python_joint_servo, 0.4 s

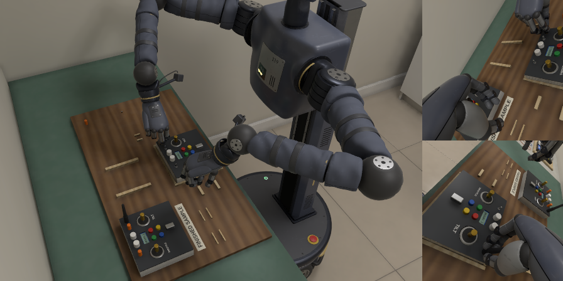R joints 104 36 -117 106 108 -43 -25, 467 -72 71, -1 -16 -99, 10 98 -16, 4, tips 15 37 124, 25 56 126, 6 56 125, -10 41 57, -22 41 51. L joints 103 72 -104 128 77 -51 25, 456 213 139, 1 0 -100, -80 59 0, 23, tips 15 -28 125, 23 -66 126, 7 -66 125, -10 -40 66, -22 -39 60. Torso joints 633. Base. Camera 765 894 1018, -32 -64 -69, -90 44 1
right.servo_j([1.808, 0.624, -2.043, 1.856, 1.877, -0.745, -0.428])
right.gripper.move(0.004)
right.move_thumb(0.015, 0.037, 0.124)
right.move_index(0.025, 0.056, 0.126)
right.move_middle(0.006, 0.056, 0.125)
right.move_ring(-0.010, 0.041, 0.057)
right.move_little(-0.022, 0.041, 0.051)
left.servo_j([1.791, 1.253, -1.816, 2.237, 1.338, -0.898, 0.439])
left.gripper.move(0.023)
left.move_thumb(0.015, -0.028, 0.125)
left.move_index(0.023, -0.066, 0.126)
left.move_middle(0.007, -0.066, 0.125)
left.move_ring(-0.010, -0.040, 0.066)
left.move_little(-0.022, -0.039, 0.060)
torso.move(0.633)
base.move(0.000, 0.000, 0.000)

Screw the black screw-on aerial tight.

right.servo_j([1.911, 0.607, -2.157, 2.008, 1.381, -0.678, 0.595])
right.gripper.move(0.000)
right.move_thumb(0.017, 0.048, 0.121)
right.move_index(0.023, 0.049, 0.124)
right.move_middle(0.006, 0.052, 0.123)
right.move_ring(-0.010, 0.043, 0.056)
right.move_little(-0.021, 0.041, 0.051)
left.move_middle(0.007, -0.067, 0.125)
left.move_little(-0.021, -0.039, 0.060)
